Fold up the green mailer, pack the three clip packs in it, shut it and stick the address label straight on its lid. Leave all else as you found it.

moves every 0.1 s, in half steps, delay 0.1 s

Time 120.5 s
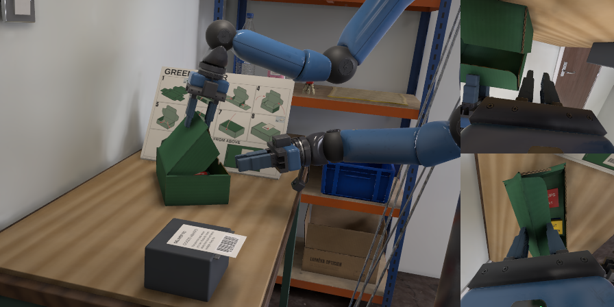C516 R481566524476597495595524522038e571523546 L507574486404519481519498402018e612534440

R518530505492500532500 L517460471
R516532504491502531500 L504486488
R513532505491502531500 L498500499
R512532504492502532500
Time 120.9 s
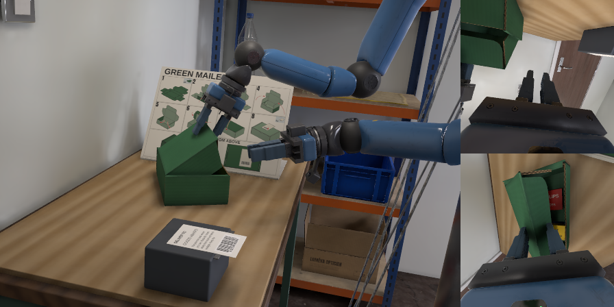C516 R485572525454588490586547520038e589531550 L512566479404519482518498402018e619532433

R512532504492500532500
R512530504492500528503
R512522504497502505500
R512512504505502482508
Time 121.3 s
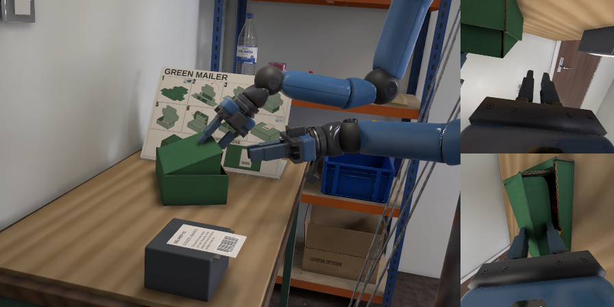C516 R487578526435574485573567517038e603534554 L512566479404519481519498402018e619532433

R510506503506500471500
R510506503507500470505
R512510504508500468500
R512508504509500466505
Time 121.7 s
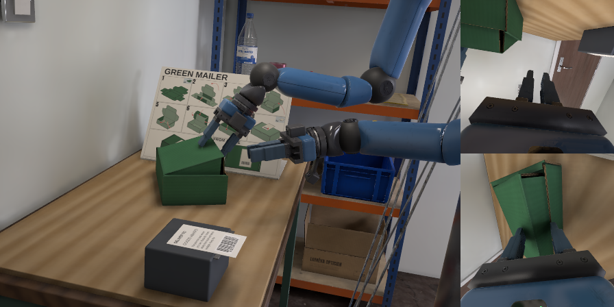C516 R489580526448585488583553519053e597533552 L512566479404519481519498402018e619532433

R512508502508500468500
R511508501508500468500
R510512503508500468500
R508512502508500468500
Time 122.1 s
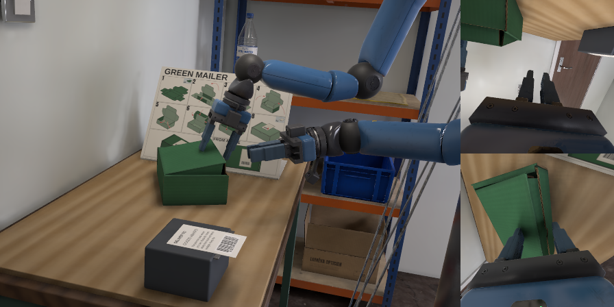C516 R492582527470595494593530521058e587530550 L512566479404519481519498402018e619532433

R506514501508500468500
R504514502507500470500
R502516501504500479500
R500516500503500490500
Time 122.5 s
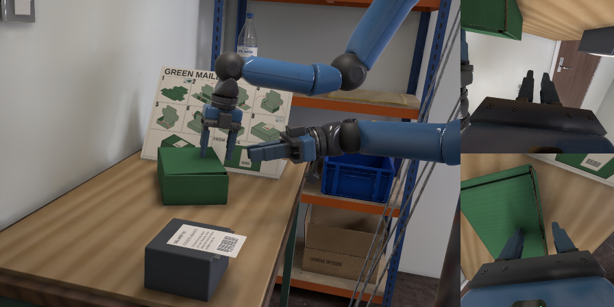C516 R493585527494600499597506522058e575525547 L512566479404519481519498402018e619532433

R500510500
R502508501500500500503
hold
hold
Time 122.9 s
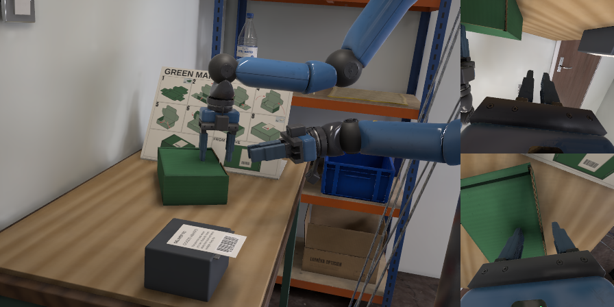C516 R493586527497600500598503522058e572523546 L512566479404519481519498402018e619532433

hold
hold
hold
hold
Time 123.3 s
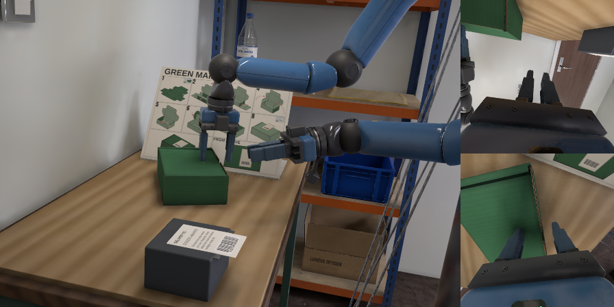C516 R493586527497600500598503522059e572523546 L512566479404519481519498402018e619532433

hold
hold
R500508500
hold
L496500500
R500508500499500497500
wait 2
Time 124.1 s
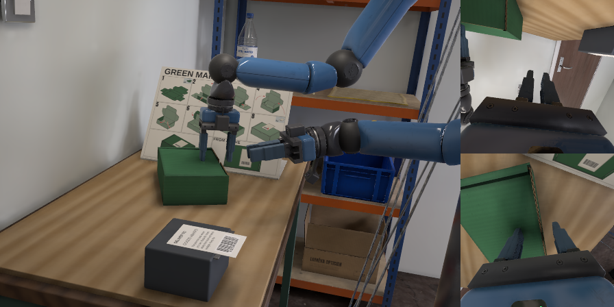C516 R493586527497600499598503522060e572523546 L512566479404519481519498402018e619532433

R493464501501500498484 L481506463515502492500
R483422502501500498460 L464510425528506485500
R464412504499500502460 L464506416530506486500
R452426506499500502460 L472504424529504488500
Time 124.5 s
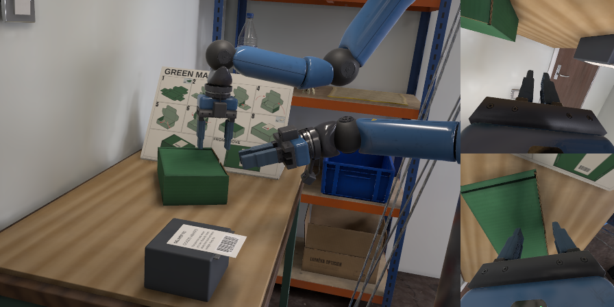C516 R491576528498600499598502522060e571522546 L506568469405528487517509402018e625531434

R451440508 L476502438523504490503
R457456509500500500460 L479500453517504493500
R465466507500500500463 L481500463514502494500
R469468504 L484500465514502494500
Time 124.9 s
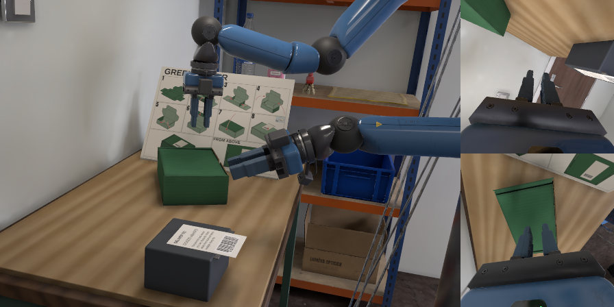C516 R481564529498600499598502522020e561516546 L501568457407536495515524404022e632530443

R470468505 L485500463514502494500
R480476503 L485502463514502494500
R492488503 L487502464514502494500
R499498502499502502500 L487502464515504492500
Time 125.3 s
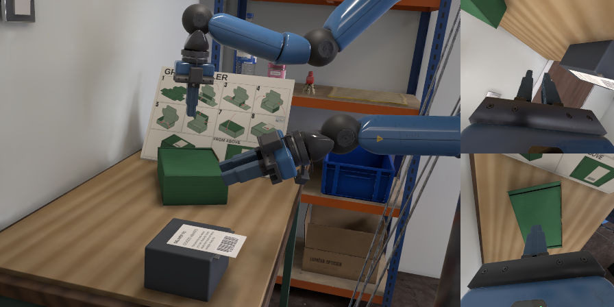C516 R476558530498600499598503522000e555511545 L498569449409541500515534407021e630531449

R500500500 L486500466517504493500
L485500459522506491500
L484500449529506488500
L486496448532508485500
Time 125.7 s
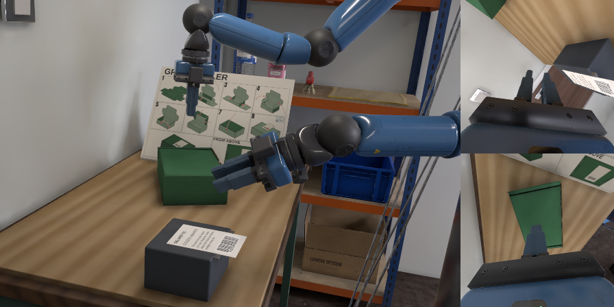C516 R476558530497600499598503521000e555511545 L494569440412546510514547413021e624533454

L491496452534508486500
L497498453534508486500
L506500454532508485500
L514504451532506485500
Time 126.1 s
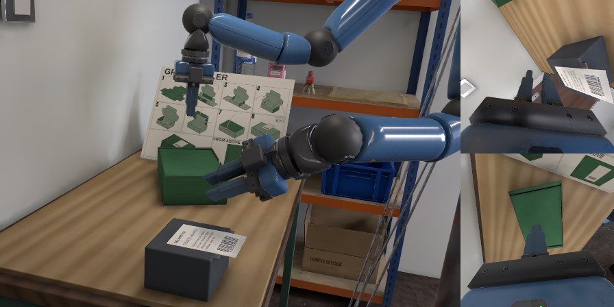C516 R475558530497600499598503521000e555511545 L493568429418550528516566427021e611535453

L522510448532506485500
L531514444531508487500
L540518440532508485500
L547522436532506485500
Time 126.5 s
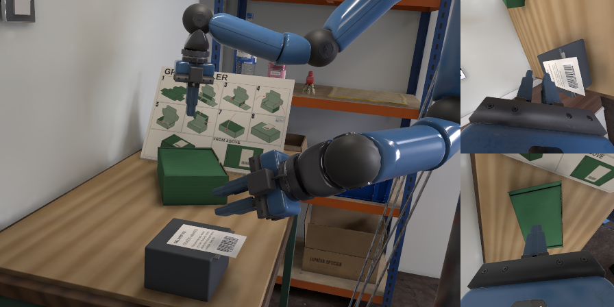C516 R476558530497600499598503521000e555511545 L498571417426550545520580444021e601535447

L550524434532506485500
L552524435532508485500
L552524435531508484500
L535518455522506489500
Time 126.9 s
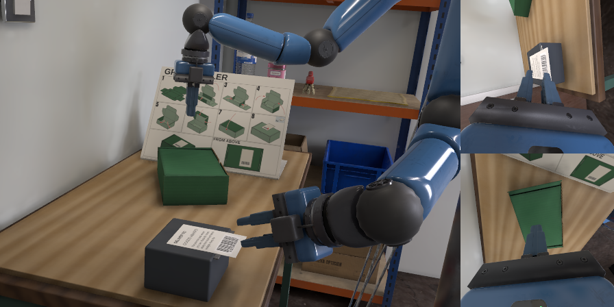C516 R476558530497600499598503521000e555511545 L509576402434544560527590464021e593533434

L514506482
L503500499501500498500
hold
hold
